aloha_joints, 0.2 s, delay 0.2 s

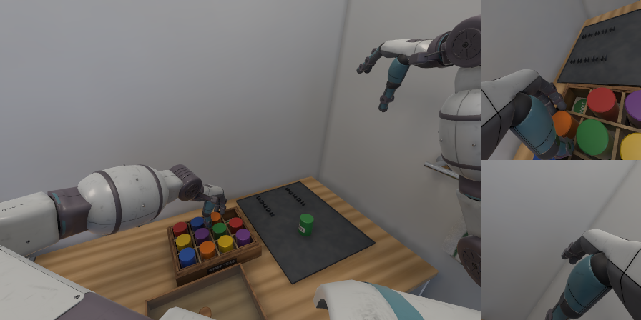R joints 90 -4 -22 109 15 -94 14, 788 99 539, 52 24 -82, 74 35 57, 119, tips 21 -14 152, 30 130 154, 6 130 155. L joints 93 91 -81 109 69 -38 24, 628 557 85, 0 1 -100, -100 8 0, 56, tips 21 -20 153, 34 -95 155, 9 -96 155. Torso joints 408. Base. Camera 62 257 663, 83 28 -48, 30 -95 -3
[1.619, 1.586, -1.419, 1.908, 1.201, -0.664, 0.418, 0.47, 0.021, -0.020, 0.153, 0.034, -0.095, 0.155, 0.009, -0.096, 0.155, 1.578, -0.077, -0.377, 1.907, 0.254, -1.635, 0.242, 1.00, 0.021, -0.014, 0.152, 0.030, 0.130, 0.154, 0.006, 0.130, 0.155, 0.408, 0.000, 0.000, 0.000]

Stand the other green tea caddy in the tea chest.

[1.642, 1.585, -1.372, 1.943, 1.221, -0.736, 0.421, 0.47, 0.021, -0.020, 0.153, 0.034, -0.096, 0.155, 0.009, -0.096, 0.155, 1.578, -0.077, -0.377, 1.905, 0.254, -1.634, 0.242, 1.00, 0.021, -0.014, 0.152, 0.030, 0.130, 0.154, 0.006, 0.130, 0.155, 0.408, 0.000, 0.000, 0.000]
